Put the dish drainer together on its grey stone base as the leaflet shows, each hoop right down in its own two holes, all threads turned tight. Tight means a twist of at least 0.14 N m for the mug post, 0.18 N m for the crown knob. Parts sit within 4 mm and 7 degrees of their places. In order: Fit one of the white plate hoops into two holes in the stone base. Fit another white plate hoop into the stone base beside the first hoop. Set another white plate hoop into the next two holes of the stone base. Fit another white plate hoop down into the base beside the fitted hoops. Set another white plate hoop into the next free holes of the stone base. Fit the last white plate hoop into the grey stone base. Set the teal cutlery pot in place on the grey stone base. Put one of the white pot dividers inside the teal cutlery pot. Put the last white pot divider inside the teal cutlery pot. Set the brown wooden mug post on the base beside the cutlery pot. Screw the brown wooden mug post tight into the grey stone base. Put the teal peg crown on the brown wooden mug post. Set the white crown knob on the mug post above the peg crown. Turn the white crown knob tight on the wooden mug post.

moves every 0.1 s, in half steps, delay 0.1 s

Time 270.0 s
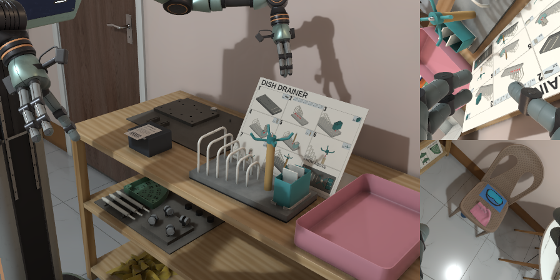C526 R432594450548576456490455411126t500425646i512574647m488574647e352608495 L560622632513590458505541591038t500528645i512473647m488473647e473570661

hold
hold
hold
hold
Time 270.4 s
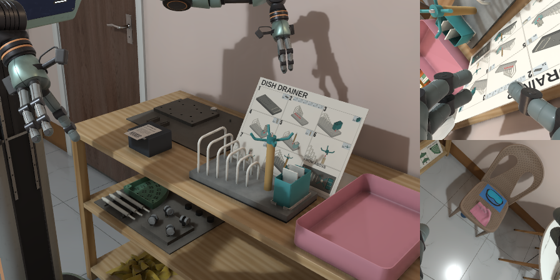C526 R432595450548576456490455411126t500425646i512574647m488574647e353608495 L560621635514589457501543590038t500528645i512473647m488473647e472568664

hold
hold
L494498499
hold
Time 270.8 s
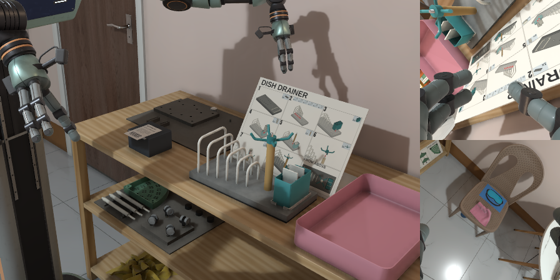C526 R432594450548576456490455411126t500425646i512574647m488574647e353608495 L560621635514589457501543590038t500528645i512473647m488473647e472568664

hold
L496496500
hold
B499501505
B496502518
